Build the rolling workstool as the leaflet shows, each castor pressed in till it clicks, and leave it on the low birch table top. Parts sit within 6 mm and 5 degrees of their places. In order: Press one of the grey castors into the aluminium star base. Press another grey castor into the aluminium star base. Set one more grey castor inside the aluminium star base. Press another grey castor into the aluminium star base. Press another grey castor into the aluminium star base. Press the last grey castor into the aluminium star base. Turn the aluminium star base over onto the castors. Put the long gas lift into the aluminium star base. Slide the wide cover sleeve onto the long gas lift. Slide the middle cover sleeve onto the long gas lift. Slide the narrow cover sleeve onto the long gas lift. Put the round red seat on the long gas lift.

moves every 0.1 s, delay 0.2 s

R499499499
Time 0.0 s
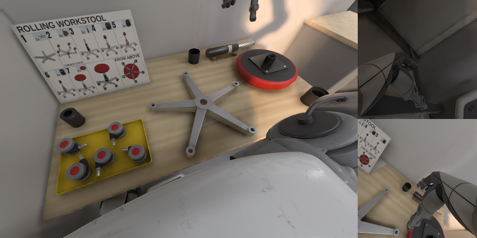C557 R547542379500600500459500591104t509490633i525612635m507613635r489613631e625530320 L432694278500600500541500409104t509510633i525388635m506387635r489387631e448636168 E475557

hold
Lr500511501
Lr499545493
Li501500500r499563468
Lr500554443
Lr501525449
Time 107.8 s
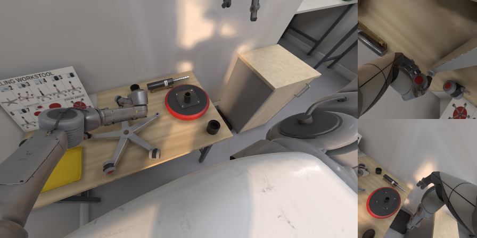C557 R547541378500600500459500591104t509490633i526612635m507613635r489543572e626529318 L412663389406527521466429438041t514478634i526421635m506421635r489453560e412588298 E475557

L499511499t504446474
L499513498t504445474i497529490m500526489
L499516497t504443474i497527491m501524490
L499516496499500499500t508442474m500524489
L498512496t508440474
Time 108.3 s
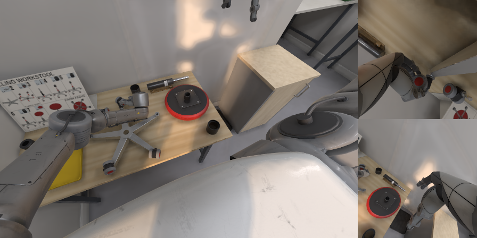C557 R547541378500600500459500591104t509490633i526612635m507613635r489543572e625530319 L412667390406525521467429438041t513483634i525426635m506426634r489453560e416591299 E475557

L498505496t508438474
L498498497t509437474
L498491497t509438474i498521492
L499486497t508438474
L499487499t508442475i497526490m500524488
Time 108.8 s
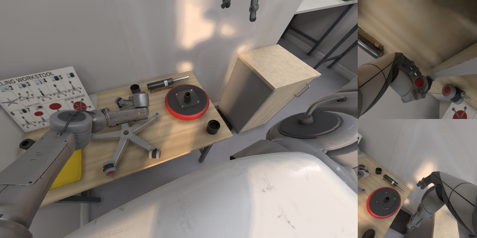C557 R547542378500600500459500591104t509490633i526612635m507613635r489543572e625530319 L412667389406526521467428438041t513485634i525427634m505427634r489453560e416591298 E475557

Lt507446476i496530489m500527487
L500493499t507446476
Lt507446476
Lt507446476
Lt507446476
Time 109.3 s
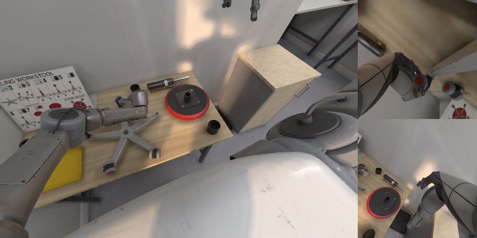C557 R547541378500600500459500591104t509490633i526612635m507613635r489543572e626529318 L412664388406527521466429439041t514480634i525423635m505423635r489453560e413588298 E475557

L500498499t504457486i498524493m501522491
L500502499t501485498i499508499m500508498
L500505499t500501500i500499500m499500500
L500503499m499500500
L500500498m500500499
Lt500500499i499500500
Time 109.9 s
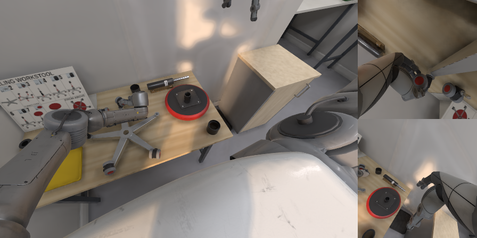C557 R547541378500600500459500591104t509490633i526612635m507613635r489543572e626529318 L412666389406526521466429438045t513482634i525421636m505421635r489453560e414590298 E475557

Lt500502500i499498500m500498500
Lt499505499i500494500m500494500r500501503
Lt499507500i500489500m501489501r500503507
Lt499506500i501489500m501488500r500503507
L500500498m501493500r500502507
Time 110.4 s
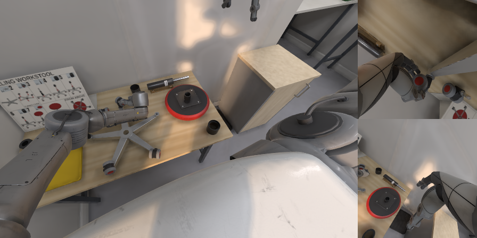C557 R547541378500600500459500591104t509490633i526612635m507613635r489543572e626530318 L412666389406526521466429438053t513486633i525416636m505417635r489454562e414590298 E475557

Lt500500501i501498500m501498500
Li500501500m501501500r500500503
Lt500499500i500502500
Lm500501500r500500501
L508492497t500502500i500499500m500499500
L523481493
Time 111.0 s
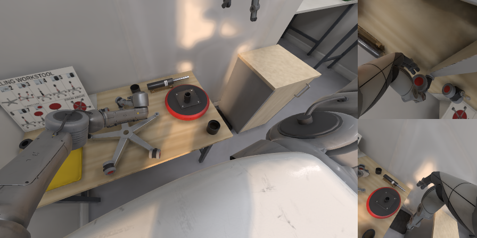C557 R547541378500600500459500591104t509490633i526612635m507613635r489543572e626530318 L412667389406526521466429438065t512489634i525408636m507409635r489456571e415590298 E475557

L523473492502499498500e496485507
L507471494504496496500
L493474496507493493500
L490482496510491490500
L491488497511489489500
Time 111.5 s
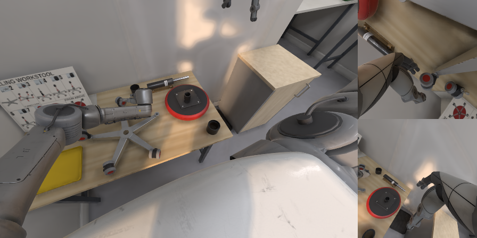C557 R547542378500600500459500591104t509490633i526612635m507613635r489543572e625530318 L419657386406529520465432436067t512491634i525407636m507408635r489456571e410584299 E475557

L492491498511489489500
L492493497511489490500
L493493497511489490500
L491493497511488489500
L491494496510488489500
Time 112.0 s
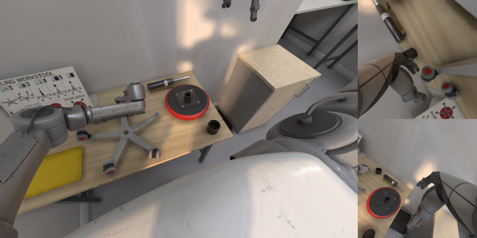C557 R547542378500600500459500591104t509490633i526612635m507613635r489543572e626530318 L415651385411545509468453418067t512491634i525407636m507408635r489456571e401584296 E475557

L490495496510489490500e491503493
L490495497511489490500e491503493
L490495496510488489500
L490496496510488490500
L490496496510487490500
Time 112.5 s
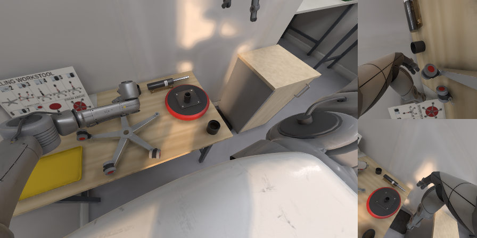C557 R547542378500600500459500591104t509490633i526612635m507613635r489543572e626530318 L411649384421561501480476405067t512491634i525407636m507408635r489456571e395586291 E475557

L489497496510487490500
L489496496510487490500
L489497495509487491500
L489498495509487491500
L489499495510487491500
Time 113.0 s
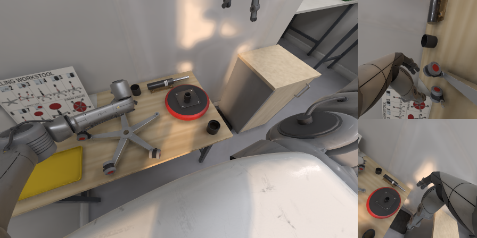C557 R547541378500600500459500591104t509490633i526612635m507613635r489543572e626530318 L406648382436576496502497400067t512491634i525407636m507408635r489456571e391590286 E475557

L489498496510487491500
L489499495509487491500e498506494
L489499495509486491500e498506494
L489500495509486491500e500508494
L489500495509486492500e501509494
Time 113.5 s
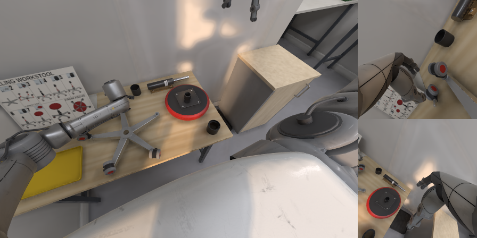C557 R547542378500600500459500591104t509490633i526612635m507613635r489543572e626530318 L401648380452587496527511404067t512491634i525407636m507408635r489456571e388595280 E475557

L489501495508485492500
L489501495508485492500
L489501495509485492500
L490502495509485492500
L490502495508485493500
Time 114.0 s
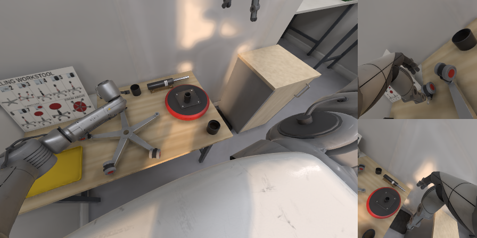C557 R547541378500600500459500591104t509490633i526612635m507613635r489543572e626530318 L395649378468595500555519419067t512491634i525407636m507408635r489456571e388600276 E475557

L490502495508485493500
L491503495508485493500
L491503495508484494500e505506499
L491503495508484494500
L491504495507484494500
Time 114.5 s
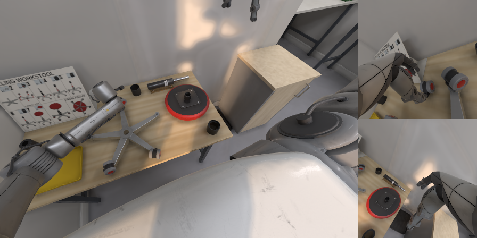C557 R547541378500600500459500591104t509490633i526612635m507613635r489543572e626530318 L391651377481598508578520441067t512491634i525407636m507408635r489456571e390605273 E475557

L492504495507484494500
L493504495507484494500
L493504496507483495500
L493504496507483496500
L494505496507483496500
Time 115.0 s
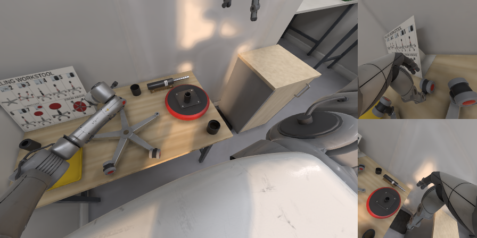C557 R547541378500600500459500591104t509490633i526612635m507613635r489543572e626530318 L387653375489598517594515471067t512491634i525407636m507408635r489456571e393609272 E475557

L494505496507483496500
L495505496506483496500e511500507
L496506496506483496500
L496506497506482497500
L496508497505482497500
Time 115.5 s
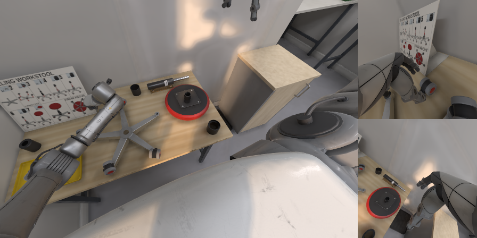C557 R547541378500600500459500591104t509490633i526612635m507613635r489543572e626530318 L383656374491596526600508504067t512491634i525407636m507408635r489456571e399612274 E475557

L497511497505483497500
L497510497504488498500
L498505498502494500500
hold
hold
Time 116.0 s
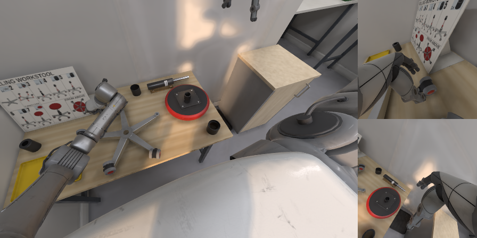C557 R547542378500600500459500591104t509490633i526612635m507613635r489543572e626530318 L381662373488594532594501535067t512491634i525407636m507408635r489456571e407613277 E475557

hold
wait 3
L499498499
hold
L500499499
hold
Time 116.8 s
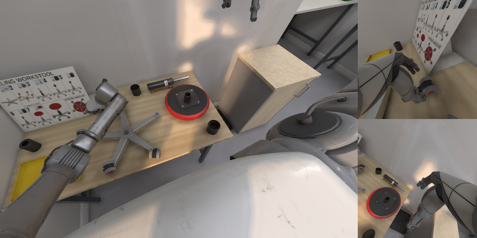C557 R547541378500600500459500591104t509490633i526612635m507613635r489543572e626530318 L381662373487594532593501536067t512491634i525407636m507408635r489456571e407613278 E475557

hold
L496515504501500498500
L494530509t500499500i500501500m500502500
L494532510t501496500i500504500m500505500
L496527508501500499500
L499515504t501496500i500504500m500505500
Lt501496500i500505500m500505500
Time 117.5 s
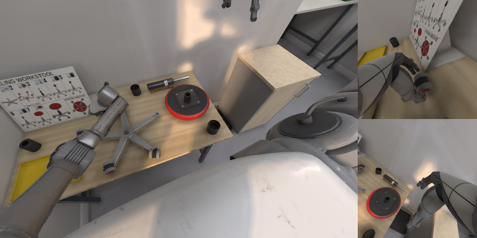C557 R547541378500600500459500591104t509490633i526612635m507613635r489543572e626530318 L379672377488594532593499536065t512490634i525409636m507410635r489456571e412611282 E475557

Lt501496500i500505500m500505500
L499499498t501496500i500505500m500505500
Lt501496500i500505500m500505500
Lt500501500i500505500m500505500
Lt500501500i500506500m500499500
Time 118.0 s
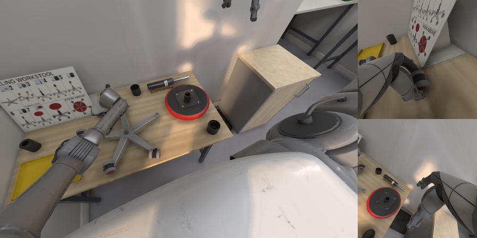C557 R547541378500600500459500591104t509490633i526612635m507613635r489543572e626530318 L379676378489594533593498536051t513484634i525416636m507417635r489456571e415610284 E475557

Lt500493499i500502499m500502499
Lt502480497i499506499m500507498r500500497
L500499498t503470494i499511497m499513496
L500496497499501500500t502471493i499514497m499514496r500500497
L500481494498503499500t502471494i499516497m499516496r500500497
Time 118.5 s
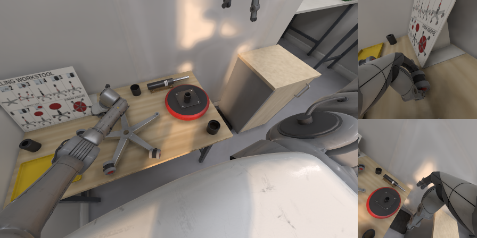C557 R547541378500600500459500591104t509490633i526612635m507613635r489543572e626530318 L379676378489594533593498536047t513483634i526419635m507419635r489456570e415610284 E475557

L500467491497506497500t502471493r500500497e474503486
L498468487495510494500t502471493r500500497e471501484
L498476487493513493500t502470493i498514497r500499497e476499487
L499483488492515493500t502470493r500499497
L499487488492516492500t502470493r500499497
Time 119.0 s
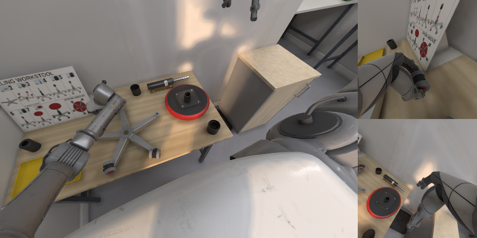C557 R547541378500600500459500591104t509490633i526612635m507613635r489543572e626529318 L379666375496596529596496528046t513482634i526420635m507420635r489456565e406611278 E475557

L498488487493516492500t502470493
L498488486494516493500t502470493r500499498
L499490485494516493500t502470493
L500491484495516493500t502470493r500498499
L500492484495516493500t502470493
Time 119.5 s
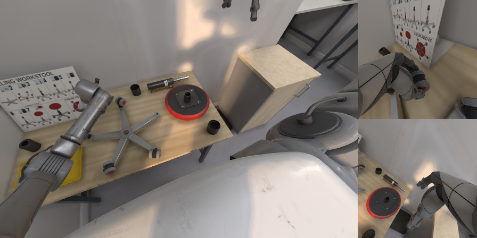C557 R547541378500600500459500591104t509490633i526612635m507613635r489543572e626530318 L379659368515598514599485500046t513482634i525420635m507420635r489455561e395611271 E475557

L499493483495517493500t502470493e482495488
L500493482496517493500t502470493e482495486
L500494482497517493500t502470493e484496486
L500495482497517494500t502470493
L500496481498517494500t502470493
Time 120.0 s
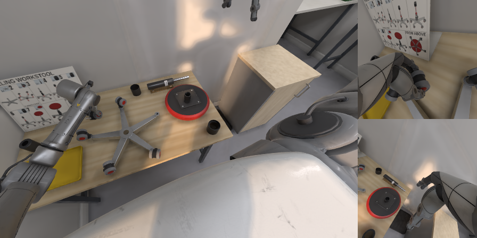C557 R547541378500600500459500591104t509490633i526612635m507613635r489543572e626530318 L380655358529596498592471472046t513482634i525420635m507420635r489453560e385610263 E475557

L500497480498517494500t502470493
L501497480499517494500t502470493
L501498480499518494500t502470493
L501499480500518494500t501470493
L501500480500517494500t501470493
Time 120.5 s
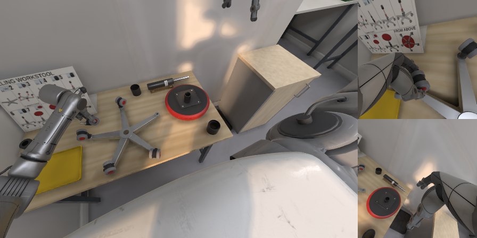C557 R547541378500600500459500591104t509490633i526612635m507613635r489543572e626530318 L381654348536592483574461445046t513482634i525420635m507420635r489453560e378609253 E475557

L500500479501517495500t501470493
L501501479501518495500t501470493
L501501480502518494500t501470493
L501502480503517495500t501470493
L501503480503517495500t501470493m500515495
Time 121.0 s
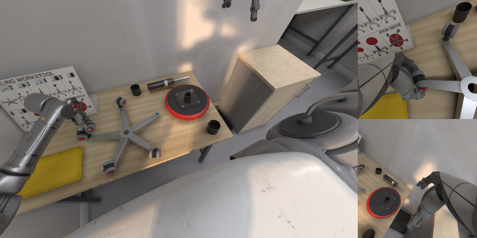C557 R547541378500600500459500591104t509490633i526612635m507613635r489543572e626530318 L382654337537588471547455424046t513482634i525420635m507420635r489453560e372608243 E475557

L502504480503517495500t501470493
L502504481504517495500t501470493
L501504482505517495500t501470493
L501504483505517495500t501470493
L501506482505517496500t501470493
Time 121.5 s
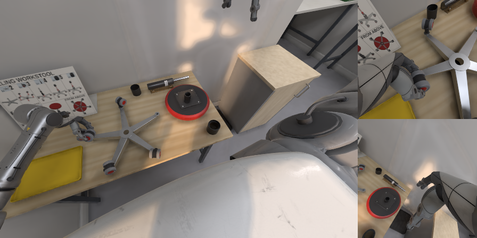C557 R547541378500600500459500591104t509490633i526612635m507613635r489543572e626530318 L383657326534587464515457411046t513482634i525420635m507420635r489453560e368608233 E475557

L501506483506516496500t501470493
L502506484507516495500t501470493
L502507485507517495500t501470493
L501508485508516496500t501470493
L501508486508515496500t501470493
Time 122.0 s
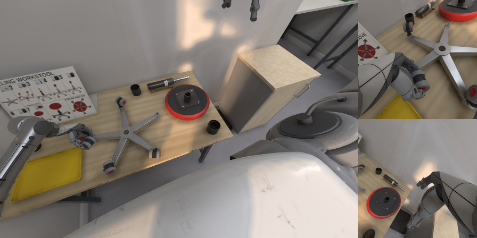C557 R547541378500600500459500591104t509490633i526612635m507613635r489543572e626530318 L383660318529589464483468407046t513482634i525420635m507420635r489453560e366607225 E475557

L501508488508515496500t501470493
L501509489509516496500t501470493
L501510490510515496500t501470493
L501512491510514496500t501470493
L500515492508511497500t501470493i499514497
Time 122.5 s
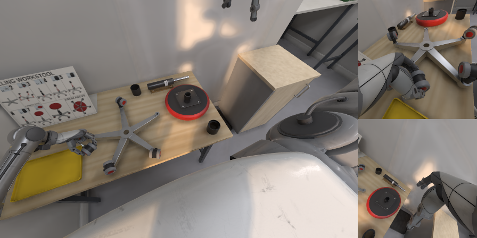C557 R547541378500600500459500591104t509490633i526612635m507613635r489543572e626530319 L384665311526592470453485413046t513482634i525420635m507420635r489453560e366608219 E475557

L500517494505508498500t501470493
L500516496502504499500t501470493
L500512498t501470493
L500506499t501470493
Lt501470493
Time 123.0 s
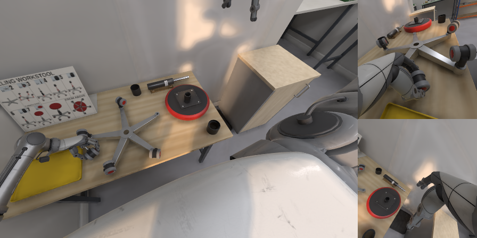C557 R547541378500600500459500591104t509490633i526612635m507613635r489543572e626530319 L384674308526594477437498422046t513482634i526420635m507420635r489453560e368611218 E475557

L500500499t501470493
Lt501470493
Lt501470493
Lt501470493
Lt500477495i499511498m499511496
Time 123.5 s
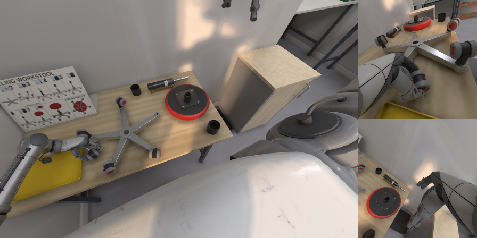C557 R547541378500600500459500591104t509490633i526612635m507613635r489543572e626530319 L384676308526594476437498422046t513482634i526420635m507420635r489453560e369612218 E475557

Lt500492499i500504499m500504499
Lt500501500i500499500m500499500
hold
Li500499500m500499500
Lt500500499i500499500m500499500
Lt500502500i500497500m500497500
Lt499505500i500493500m500493500r500501503
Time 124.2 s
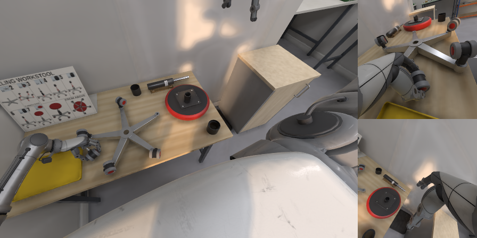C557 R547541378500600500459500591104t509490633i526612635m507613635r489543572e626530319 L384676308526594476437498422050t513484634i526418635m507418635r489453560e369612218 E475557

Lt499508500i500491500m500491500r500503506
Lt499505500i500492500m500492500r500503507
Lr500502507
Lr500501505
L500499499501500501500t500499500
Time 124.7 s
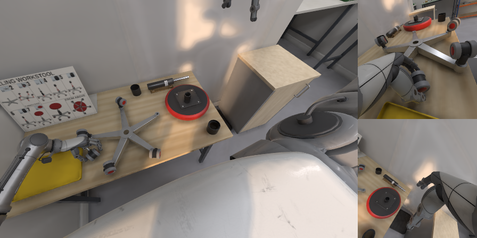C557 R547541378500600500459500591104t509490633i526612635m507613635r489543572e626530319 L384676308526594476437498422067t512492634i526408636m507408636r489456567e369612218 E475557

L501499498505500505500
L502499496510500510500r500500501
L502498495512500513500
L502498495511500514500
L503499496511500514500
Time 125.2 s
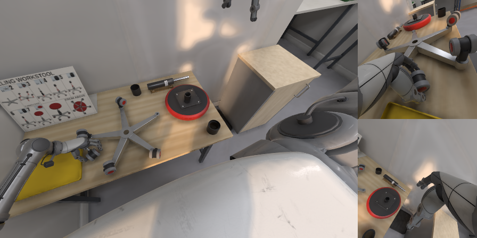C557 R547541378500600500459500591104t509490633i526612635m507613635r489543572e626530318 L384676307516598486438499422067t512491634i526407635m507407636r489457571e369612213 E475557

L503500497511501513500
L503500497511501513500
L503500497511500513500
L503501497511500514500
L503501497511500514500
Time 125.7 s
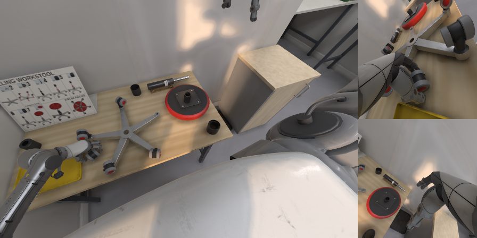C557 R547541378500600500459500591104t509490633i526612635m507613635r489543572e626530319 L384676307491599506437499422067t512491634i526407635m507407636r489457571e373615200 E475557

L503501497511500514500
L503501497511500514500
L503502497511500514500
L502502497511500514500
L502502497511500514500
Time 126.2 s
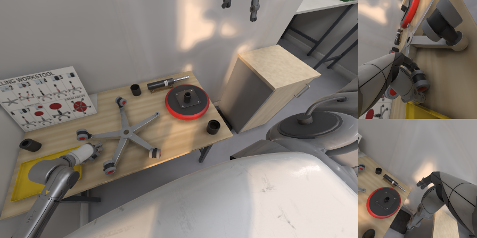C557 R547541378500600500459500591104t509490633i526612635m507613635r489543572e626530319 L384676307466590527437499422067t512491634i526407635m507407636r489457571e383622190 E475557

L502502497511500514500
L502502497511500514500
L502502498511500514500
L501503498511500514500
L501502498510500512500
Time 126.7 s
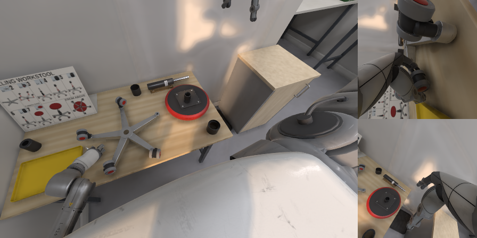C557 R547541378500600500459500591104t509490633i526612635m507613635r489543572e626530319 L385676307445571544437500422067t512491634i526407635m507407636r489457571e400631181 E475557

L501501498506500508500
hold
L500501499501500501500
hold
hold
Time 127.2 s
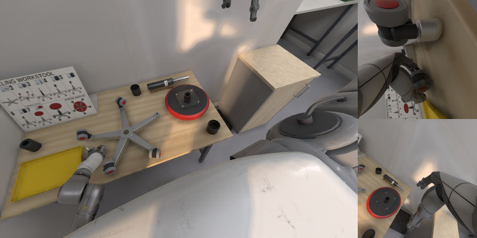C557 R547541379500600500459500591104t509490633i526612635m507613635r489543572e626530319 L385676307436557551437499422067t512491634i526407635m507407636r489457571e414635178 E475557

hold
L500499499502499503500t501496500i500503500m500504500
L501500499503499505500t501495500i500505500m500505500
L501500499503500504500t501495500m500505500
Lt501495500i500505500m500505500
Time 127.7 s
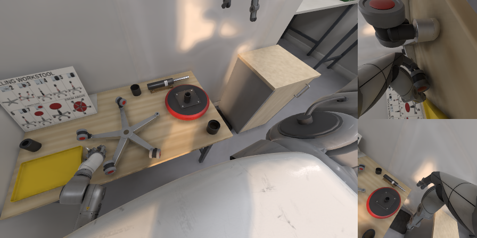C557 R547541379500600500459500591104t509490633i526612635m507613635r489543572e626530319 L385677307434554552438499422064t512489634i526409635m507409636r489457571e417636178 E475557

L499500499500500500500t501496500i500505500m500505500
Lt501496500i500505500m500506500
Lt501496500i500505500m500506500
Lt500501500i500505500m500506500
Lt500499500i500501500m500501499
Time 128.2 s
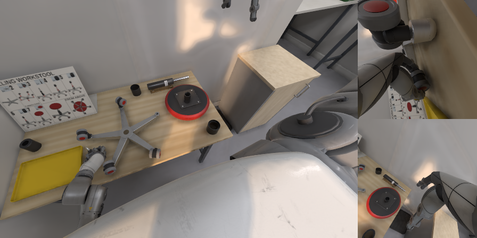C557 R547541379500600500459500591104t509490633i526612635m507613635r489543572e626530319 L385677307433552553438499422050t513483634i526417636m507417636r489457571e420637178 E475557

Lt502477496i499509498m499510497r500500498
Lt505455486i498519495m499519493r500500497
Lt507443476i497528492m499527489r500500497
L500496499t507445476i497528492r500500497
L504479502t507445475i496530491m498530488r500500497
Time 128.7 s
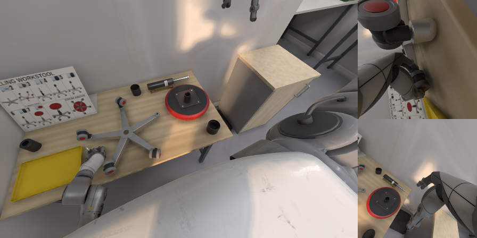C557 R547541379500600500459500591104t509490633i526612635m507613635r489543572e626530319 L385677307433552553438499422045t514481634i526419635m507419635r489457569e420637178 E475557

L508462506500500499500t507445475r500500497
L514455512501500495500t507445475r500499497
L518458517501501490500t507445475r500499497e485501516
L518467518501501486500t507445474r500499497e485501519
L517475516501501483500t507444474r500499497e483500519
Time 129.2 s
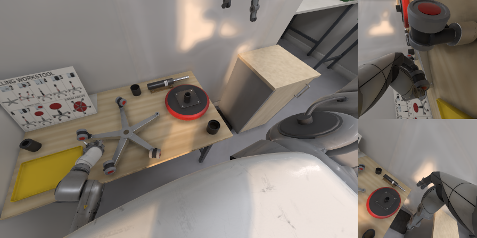C557 R547541379500600500459500591104t509490633i526612635m507613635r489543572e626530319 L390661311436555553438503422045t514480634i524419635m506419635r489456564e416636179 E475557

L516481515501501481500t507445474
L516483516500501481500t507445474r500499499
L516485517499500482500t506445474r500498499
L517486518499500482500t506445474
L519487518499501481500t506445474
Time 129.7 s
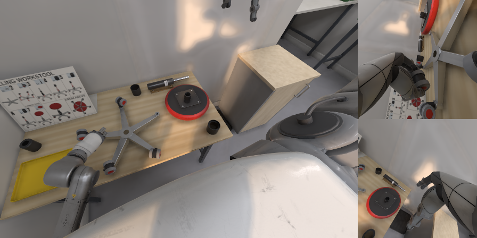C557 R547541378500600500459500591104t509490633i526612635m507613635r489543572e626530319 L400650320457573554441522422044t514480634i524419635m506419635r489455561e408637189 E475557

L519488519498501481500t506445474
L519490520497501482500t506445474
L520491520497500482500t506445474
L521492520497500482500t505445474
L521493521496501482500t505445474e505503530
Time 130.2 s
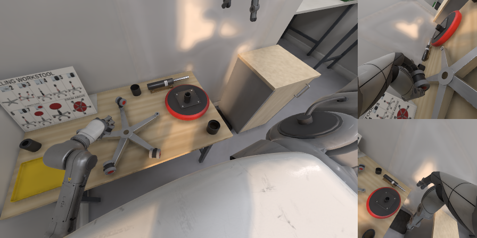C557 R547541378500600500459500591104t509490633i526612635m507613635r489543572e626530319 L412645331486586550451538421044t514480634i524419635m506419635r489453560e405638203 E475557

L521495521495501482500t505445474
L521495521495500482500t505445474
L520497521494500482500t505445474
L520498521494501483500t505445474
L521499521494501483500t504445474
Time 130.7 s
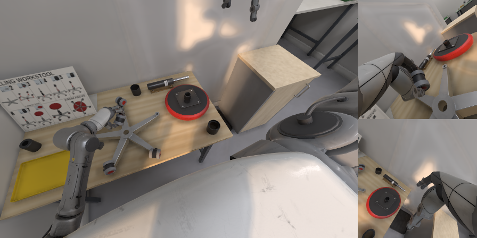C557 R547542378500600500459500591104t509490633i526612635m507613635r489543572e626530319 L426643343516590541465544417044t514480634i524419635m506419635r489453560e408639219 E475557

L520500521493500484500t504445475
L519501520492500484500t504445475
L519502520492501484500t504445475
L518503519492501484500t504445475e498493524
L517504518491500484500t504445475e495492523
